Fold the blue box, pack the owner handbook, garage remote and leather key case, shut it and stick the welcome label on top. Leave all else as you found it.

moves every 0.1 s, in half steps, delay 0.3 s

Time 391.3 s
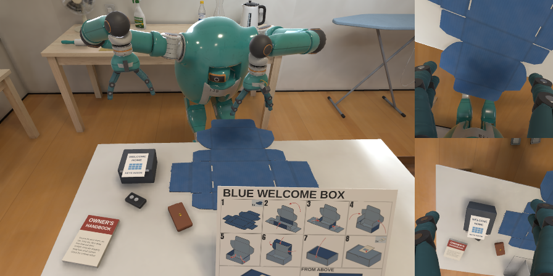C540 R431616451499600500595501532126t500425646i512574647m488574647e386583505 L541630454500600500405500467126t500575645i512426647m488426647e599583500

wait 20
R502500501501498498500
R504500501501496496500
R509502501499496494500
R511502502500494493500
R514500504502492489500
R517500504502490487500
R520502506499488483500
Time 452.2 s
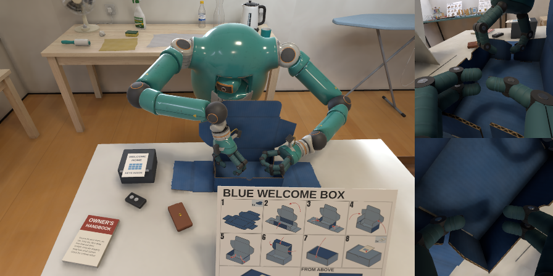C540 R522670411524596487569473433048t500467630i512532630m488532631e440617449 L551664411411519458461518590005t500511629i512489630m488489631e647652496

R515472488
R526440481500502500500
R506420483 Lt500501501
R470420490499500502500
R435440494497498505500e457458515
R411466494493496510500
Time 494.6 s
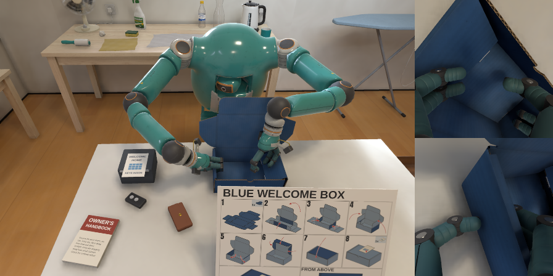C540 R508678420556572541583450475011t500488624i512515630m488516630e432631456 L550665411489598481429479433047t500533629i512470631m488468631e621616458

L518408498501498503500t500494498i500509497m500505498
R502526501 L544418498507484504500t500488495i500514495m500510496
L559444498519462508500t500483492i500516493m500515494
L562470497528446509500t500501502i500499502m500501502
L559482498531440508500t500503503i500498503m500500502
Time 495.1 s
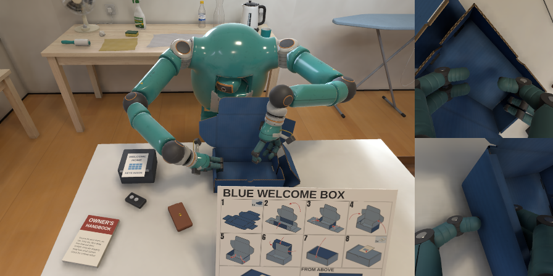C540 R508678420556572541583449475011t500488624i512515630m488516630e432631456 L550652411488597481430478432034t500526629i512475630m488475630e621610458

L556490498532440506500t500508505i500492504m500494504
L556496498532440506500
L550502499531440508500
L546508503531440508500
L540512505532440509500
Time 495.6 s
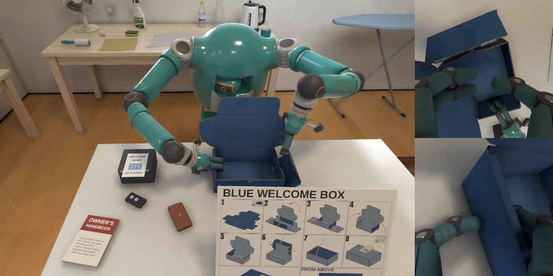C540 R508678420556572541583450475011t500488624i512515630m488516630e432631456 L566642411486599498471494405019t500519628i512482629m488482629e627605461

R502526501 L537516505532440509500
L537518505531440508500
L537518505531440508500
L536520507531440508500
L536520507532438506500
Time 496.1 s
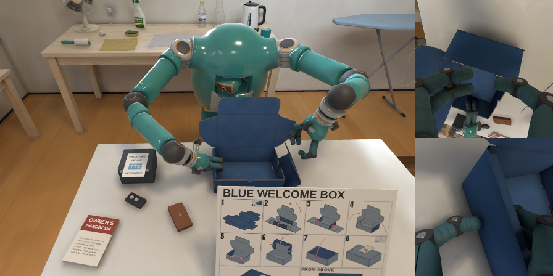C540 R508678420556572541583450475011t500488624i512515630m488516630e432631456 L577643413475596515521520404025t500522629i512479630m488479631e632607464

L533520507531440508500
L529524507531442511500
L523532508533442515500
L515538507532442516500
L506544509534444517500e533520541
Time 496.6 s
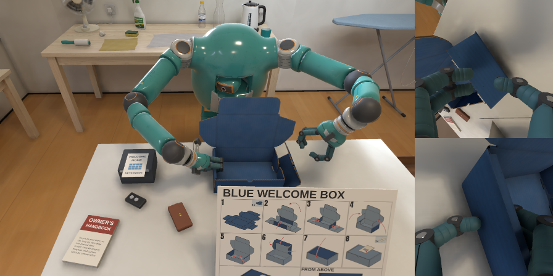C540 R508678420556572541583450475011t500488624i512515630m488516630e432631456 L587648416456587522568549445025t500522629i512479630m488479631e641611471

L499548509535444520500
L482552505529454521500
L457556500519468519500
L453546498510482514500
L475522498
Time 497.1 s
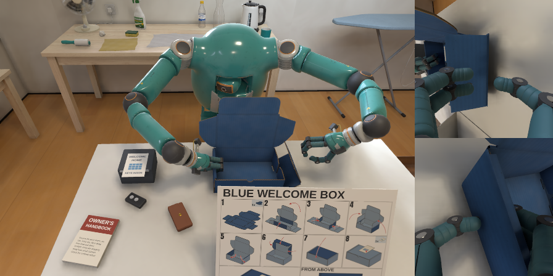C540 R508678420556572541583450475011t500488624i512515630m488516630e431631456 L590658419432571517573568504025t500522629i512479630m488479631e649617481

hold
L501502498500500500500
hold
hold
L472502496
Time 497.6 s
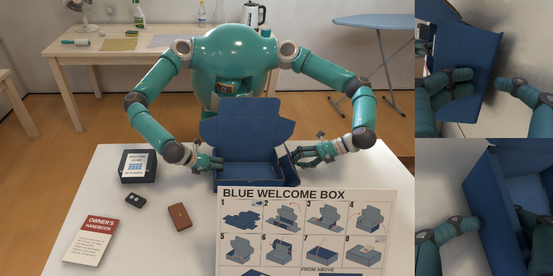C540 R508678420556572541583450475011t500488624i512515630m488516630e431631456 L582666419423563512564574522025t500522629i512479630m488479631e650623483

L444500495
L437496495
L447494494501502498500
L456494495501502496500
L460496495502502489500
L472502496508506481500
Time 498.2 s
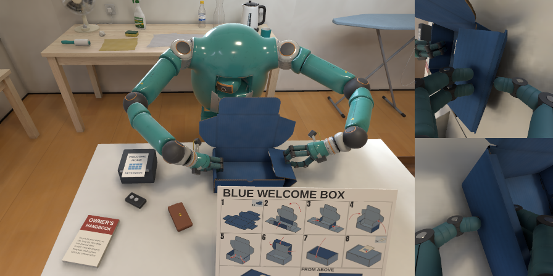C540 R508678420556572541583450475011t500488624i512515630m488516630e432631456 L573665419423563512563574522025t500522629i512479630m488480630e648624480

L483508496514508475500
L491510496517508473500t500500501
L495512497517510470500
L497516498514512471500
L497518498512512470500
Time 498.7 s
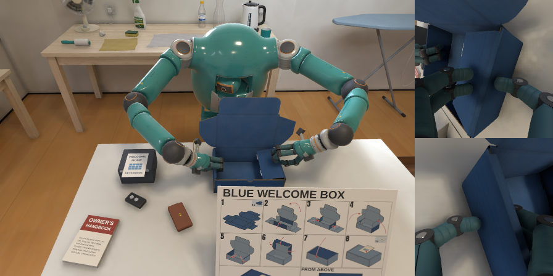C540 R508678420556572541583450475011t500488624i512515630m488516630e432631456 L564664419433572518574564522026t500522629i512479630m488478631e641621472

L497518498509512468500
L497520498506512468500
L497524501504512469500t500500499m500502499
L497526501499512468500
L498528499492512468500
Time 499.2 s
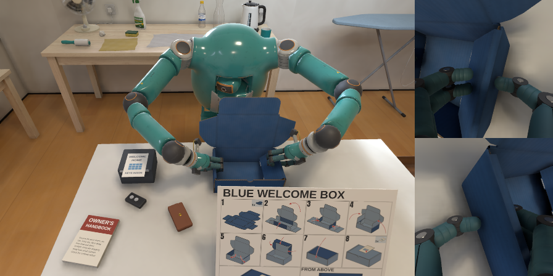C540 R508678420556572541583450475011t500488624i512515630m488516630e432631456 L564668419457584533590538520027t500522630i512479630m488478631e629617462

L498528499486512470500m500502500
L500528500482510472500t500499500
L500524500482508476500m500502500
L501516498488504485500m500502500
hold
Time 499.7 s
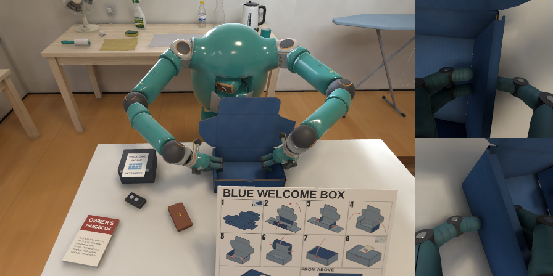C540 R508678420556572541583450475011t500488624i512515630m488516630e432631456 L564674420488594532599510508027t500523629i512479630m488478630e620614457

hold
hold
L501504496500500500500t500495500i500504500m500501500
L502504497498500499500m500499500
L502504497t500501500i500504500
L502504494499500497500t500501500i500500501m500501500
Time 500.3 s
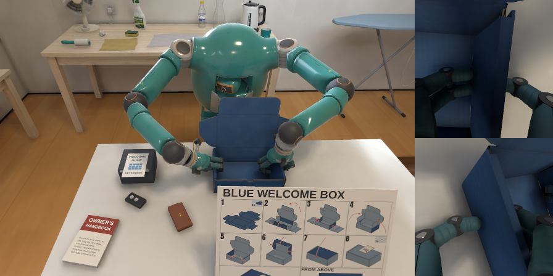C540 R508678420556572541583450475011t500488624i512515630m488516630e432631456 L564677420500597523600499504025t500522629i512479630m488479631e619612456

L502504494498500496500t500495497i500505498m500506498
L503502495t500487493i500510495m500511495
L505502496497502498500t500484490i500514492m500514493
Lt500487492i500511494
L499502494499500497500t500487494i500511495m500511496
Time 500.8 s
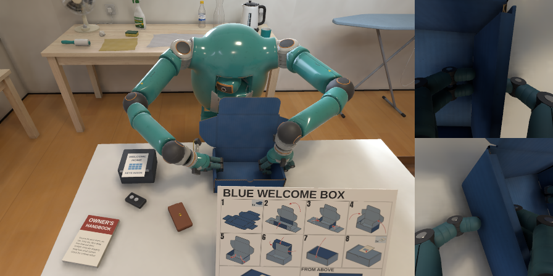C540 R508678420556572541583450475011t500488624i512515630m488516630e432631456 L565678419502598521600497504019t500518628i512483630m488481630e618612456

L496502495499500497500t500489496i500508498m500506499
L497502493498500499500t500488495m500507498
L497502493498500499500t500487493i500510496m500509497
L499502494497500498500t500486493i500512495m500510496
Lt500486492m500511495
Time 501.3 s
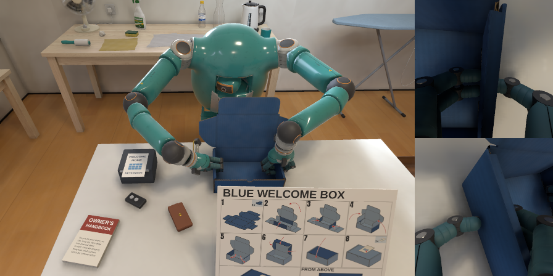C540 R508678420557572541582449475010t500488624i512515630m488516630e431631456 L566678419504598520600495504005t500512627i512490628m488489628e619612457

L499502494498500496500t500485491i500513494m500512494
L500502493i500513493
hold
hold
hold
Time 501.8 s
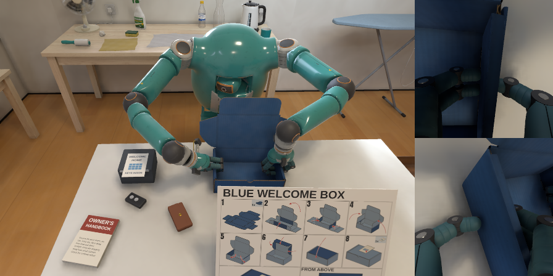C540 R508678420556572540583450475010t500488624i512515630m488516630e432631456 L566678418506598517600493504004t500511628i512490630m488489630e619611456

Lt500492496i500507497m500506497
Lt500501500i500501500m500501500
Lt500502500i500499500m500499500
Lt500503500i500497500m500497500
Lt500503500i500496500m500496500
Lt500507500i500491500m500492500
Lt500508500m500492500
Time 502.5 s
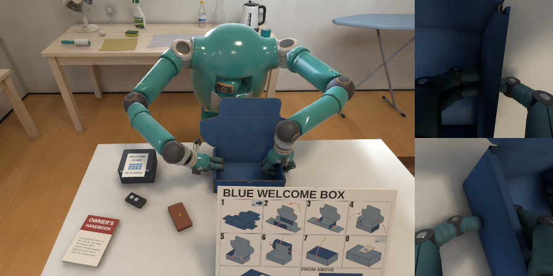C540 R508678420556572540583450475010t500488624i512515630m488516630e432631456 L566678418506598517600493504008t500513629i512489630m488488630e619611456

Lt500505500
hold
hold
hold
hold
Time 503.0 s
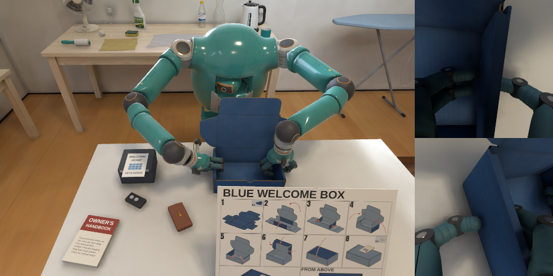C540 R508678420556572540583449475010t500488624i512515630m488516630e432631456 L566678418507598517600493504025t500522629i512480630m488479630e618611456

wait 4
L497492501510498511500
L494486501517496521500
L494484501521494526500
L493486503523492527500
L494484501519490526500
L497480498516490527500
L501478496512488529500
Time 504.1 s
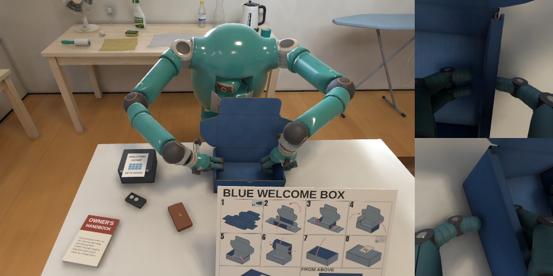C540 R508678420556572540583449475010t500488624i512515630m488516630e432631456 L565676419496597525600502506025t500522629i512480630m488479630e620613457

L502482497511486531500
L506496499509486530500
L507510500509486530500
L509518501509484530500
L507520500508486529500
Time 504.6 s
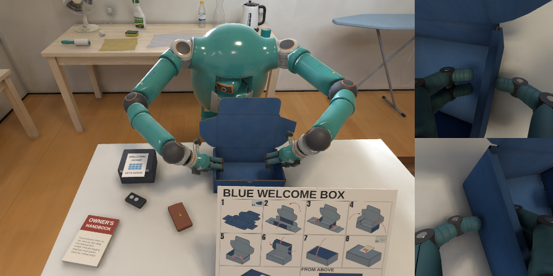C540 R508678420557572540582449475010t500488625i512515630m488516630e431631456 L564669419466586538594529519026t500522629i512480630m488479630e624616460

L506516499505490518500
hold
hold
hold
hold
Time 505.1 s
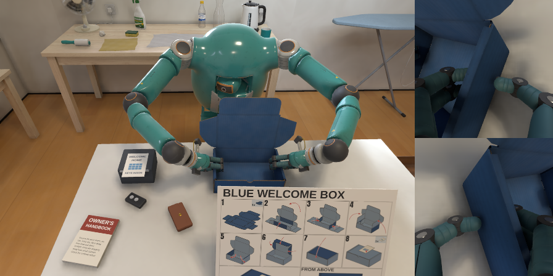C540 R508678420556572540582449475010t500488625i512515630m488516630e431631456 L565672420441572538581549532026t500522629i512480630m488479630e631624465

L498502499
L497502501
hold
hold
hold
L503504495500502500500t500494500i500504500m500505500
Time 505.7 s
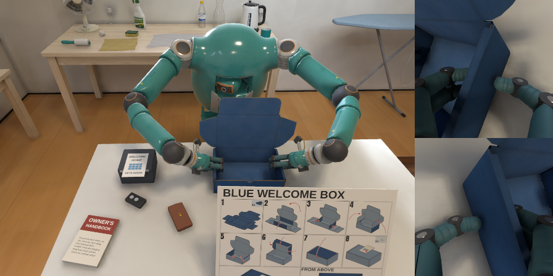C540 R508678420557572540582449475010t500488625i512515630m488516630e431631456 L565672420441571538581549532026t500522629i512480630m488479630e631624465

L504504493501502503500
Li500504500
L499504497t500497500i500504500m500505500
L499504497t500501500i500501500m500501500
Lt500499498i500501499m500502499
L499504497t500498498i500501499
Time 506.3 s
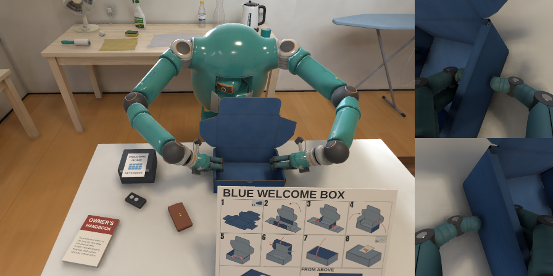C540 R508678420557572540582449475010t500488625i512515630m488516630e431631456 L565672420441571539581550532017t500517629i512483630m488483630e631624465

Lt500496498i500504499m500504499
Lt500495499m500504499
Lt500495498m500504498
Lt500494498i500504498m500505498
Li500505498
L499508497t500493497m500506498
L498514499i500506497m500506497
L497518498t500492497m500507497
L498522496i500507497
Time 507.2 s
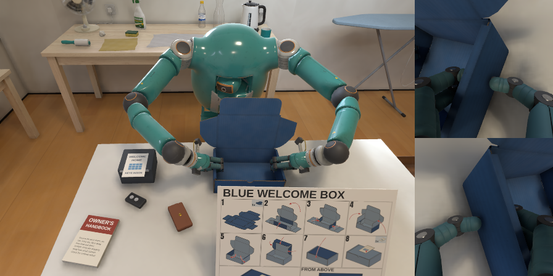C540 R508678420556572540583450475010t500488625i512515630m488516630e432631456 L566673420441571539581550532013t500516629i512486630m488485630e630624465

R501526503 L498522496
L495522497
R501528503 L495522497t500495500i500508496m500508496
L493524496
L493524496
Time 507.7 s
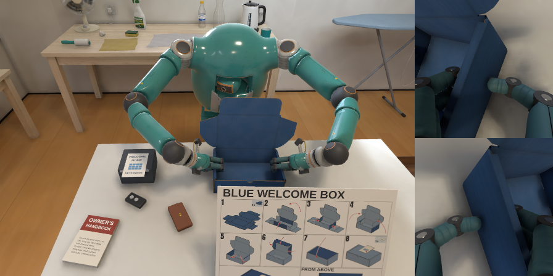C540 R508678420556572540583450475010t500488624i512515630m488516630e432631456 L566674420441571539581550531011t500513626i512485630m488485630e630625465

L495524497
hold
hold
L494524498
Rt500501501i500496499m500496499 Lt500498500i500504498m500504498
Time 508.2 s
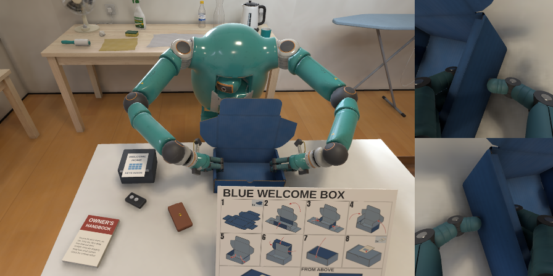C540 R508678420556572540583450475010t500488624i512515630m488516630e432631456 L566675420441571538581550531010t500513625i512485630m488485630e630625465

Rt500500501i500499500m500499500 Lt500500501i500501500m500501500
R501526503t500498500i500501500m500501500 Lt500502500i500499500m500499500
Rt500497501i500503500m500502500 Lt500503501i500497500m500498500
Rt500495501i500504500m500502500 L496520499506500499500t500504502i500496500m500497500
Rt500491503i500509500m500505500 Lt500509503i500491500m500493500
Rt500485504i500513499m500510500 Lt500516503i500486500m500487499
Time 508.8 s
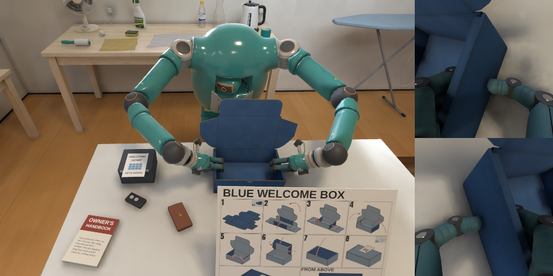C540 R508679420557572540582449475013t500488624i512516631m488519630e432632456 L565676420441571537581551530012t500513624i512485631m488483631e630626465

Rt500487504m500510500 Lt500514503m500487499
Rt500484504i500506500m500508500 Lt500509502i500493500m500490499
Rt500482505 Lt500508503
Rt500480506m500498500 Lt500510504m500501500
Rt500479506m500496500 L503514502t500512505m500504501
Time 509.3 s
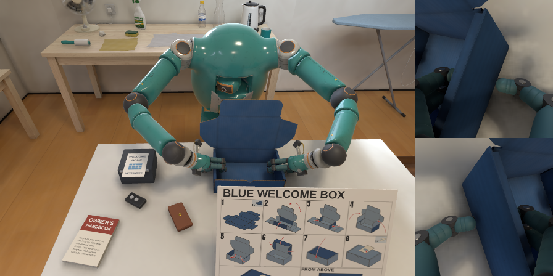C540 R508679420557572541582450474032t500481625i512529630m488532631e432632456 L565676419441571537580551531037t500524626i512472631m488469630e630626465

Rt500478506 Lt500513505
Rt500478505 Lt500513504
Rt500479503 Lt500513504
Lt500513503m500501500
Rt500482502 Lt500513503
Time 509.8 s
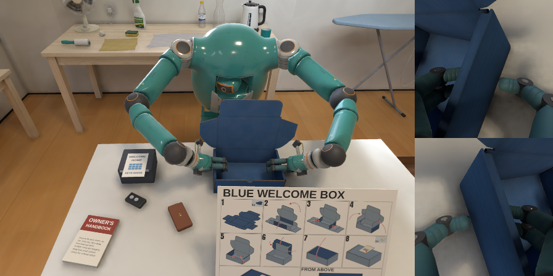C540 R509678420556572542583451474041t500474628i512531631m488532631e433631455 L564676419442571538581550531042t500528628i512469631m488468631e629625464

Rt500483501 Lt500513502
Lt500512501
Rt500484502
hold
Rt500485503
R491528503t500486503
L508518503t500509502
Rt500487503
hold
Lt500508502
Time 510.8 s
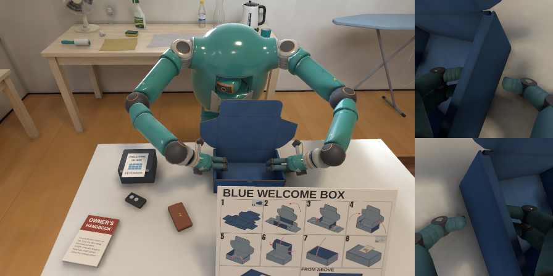C540 R509678420555572542584452474045t500469628i512531631m488532631e433631455 L564675419442572539581549531046t500532629i512469631m488469631e629625464

Rt500488503
hold
R491516503t500489503 L505506503t500507502
R491498503 L505484503
R493470503 L502454501t500505501
R498440503t500495502 L498424499t500498500
R499420502t500505500 L506410499t500494499
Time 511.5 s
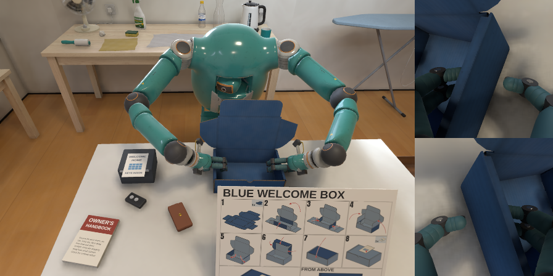C540 R508678420555572542584452473047t500467629i512531631m488532631e433631455 L565675419442572539582548532050t500536631i512469631m488469631e629625464

R497416501t500508499e492458495 L516410498
R483420494496498502500 L527418491492512502500t500496499
R461424487488498507500t500504499 L535434487476532501500
R444432480475496517500 L536454485462550499500
R438444474457494529500 L530472486457558500500
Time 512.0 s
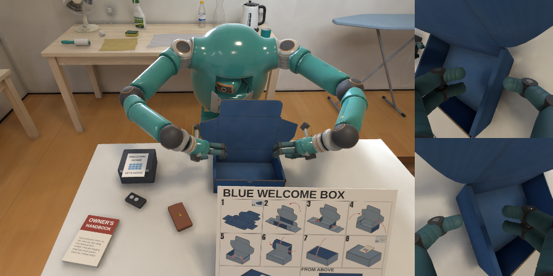C540 R507660420556572542583451473048t500465630i512531631m488531631e430624455 L567654419442571539581550530047t500533630i512469631m488469631e632616464

R439452470445492536500 L528482487455560499500
R439454470442492538500 L526484489452562500500
R453466477454494530500 L525482488452562500500
R477484488479496515500 L525482488452562500500
L526482489452562500500
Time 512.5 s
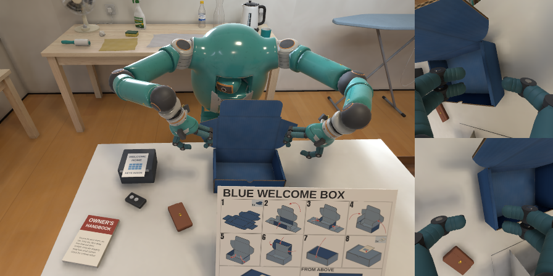C540 R491644413535593514594466493046t500468629i512531631m488531631e423609458 L576644415459585534581551470046t500532630i512469631m488469631e630608463

L526482489452562500500
R502502501 L527484491452562500500
L527484491452562500500
L522488493464548500500
L510494495484522499500
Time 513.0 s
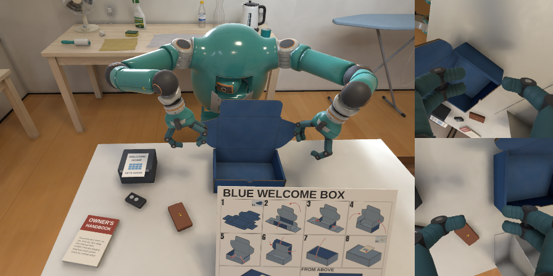C540 R486641410525597501597475500046t500468629i512531631m488531631e420603460 L583640412472595514549527417046t500532630i512469631m488469631e635603466

hold
L498500499500500500500
hold
Lt500502502i500498502m500498502
L500502500t500510510i500489510m500489510
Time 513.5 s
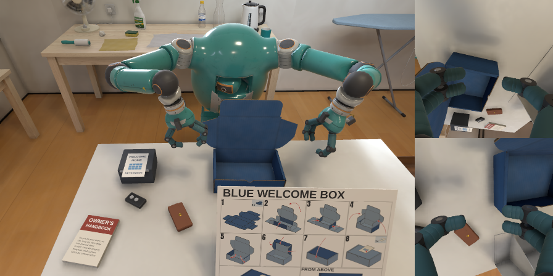C540 R486641410525597501597475500046t500468629i512531631m488531631e420603460 L587637410474597499519504402046t500532630i512469631m488469631e641603471

Lt500524516i500474516m500474516
Lt500536512i500469513m500469513
Lt500527506i500474506m500475506
Lt500517500m500487501
Lt500508499i500491499m500491499
hold
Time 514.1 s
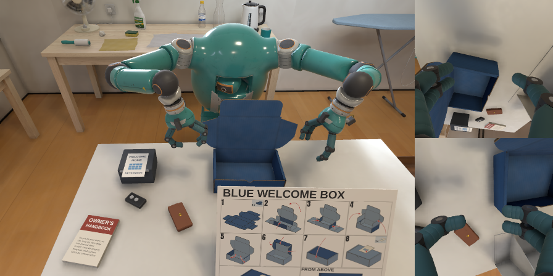C540 R486641410525597501597475500046t500468629i512531631m488531631e420603460 L587637410474597499519504402083t500550644i512450644m488449645e641603471

hold
Rt500498502i500502502m500501502
Rt500491510i500511510m500510510
Rt500478516i500527516m500526516
Rt500465513i500532513m500531513
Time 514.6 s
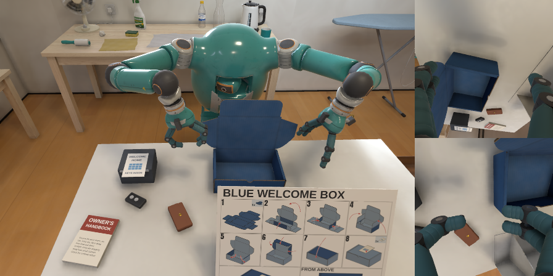C540 R486641410525597501597475500046t500468629i512531631m488531631e420603460 L587637410474597499519504402126t500575646i512427646m488426647e641603471

Ri500526506m500526506
Rt500482500
Rt500491499i500509499m500509499
Ri500505499
hold
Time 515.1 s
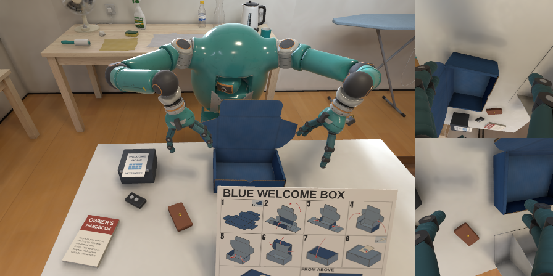C540 R486641410525597501597475500119t500432647i512568648m488567647e420603460 L587637410474597499519504402126t500575646i512427646m488426646e641603471

hold
R483468515503508499500e483478515 L509476520493524500500
R467436533504514498500 L517450537487548501500
R461420541505514496500 L521438545483558504500
R462424540507514497500 L519442544484558502500
R462424537508514498500 L520444542484558502500
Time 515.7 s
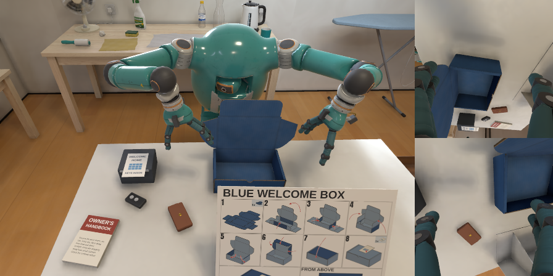C540 R485639411525597501597475498126t500425646i512574647m488573646e419602461 L588636411474597499512502401126t500575646i512427646m488426646e642602472

R462426537508514498500 L520444542484558502500
R462424537507514497500 L519442544484558502500
R461424539507514497500 L519442544484558502500e514470526
R461424539508514498500 L520442542484558502500e515464531
R464430536508514498500e489470524 L520442542484556502500e512464529
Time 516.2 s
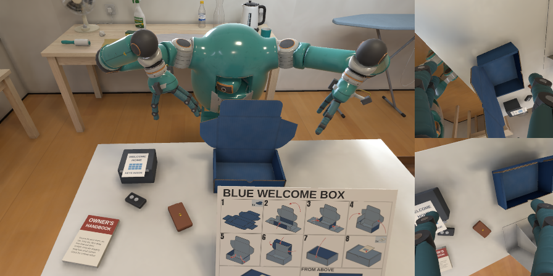C540 R473615423528596503594473481126t500425646i512574647m488573646e412593469 L594618424471596498454485412126t500575646i512426646m488426646e648597479

R480458520 L519444541484556502500e510466528
R493486507 L517446540486554503500e508472524
L512468525493534500500e503482514
L505490508
hold
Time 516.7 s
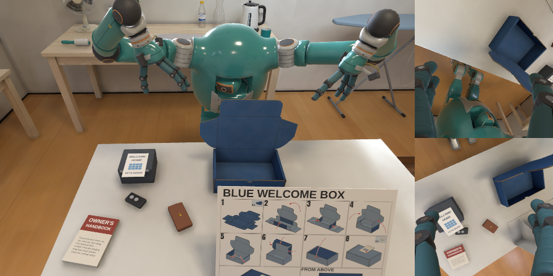C540 R465599431530595504591472470126t500425646i512574647m488573646e408585476 L599603435469595500419474447126t500575646i512426646m488426646e652588487

hold
hold
hold
L500500500
L500498500
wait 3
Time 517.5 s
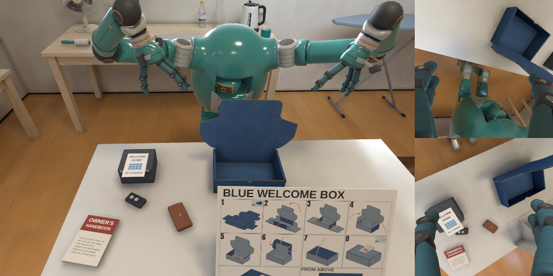C540 R465599431530595504591472470126t500425646i512574647m488573646e408586475 L601599438469595501412472460126t500575646i512426646m488426646e652586489

B500499501
B500495505
B500489511
B500483516
B501478521
B501474525
B501471529
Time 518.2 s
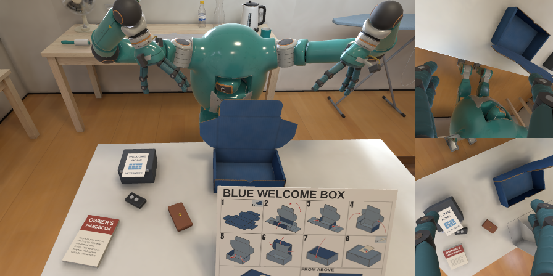C540 R466599430530595505592473472126t500425646i512574647m488573646e407586473 L601599439469595501413472459126t500575646i512426646m488426646e651586491

B501468531
B501466533
B501465535
B502464536
B502465534
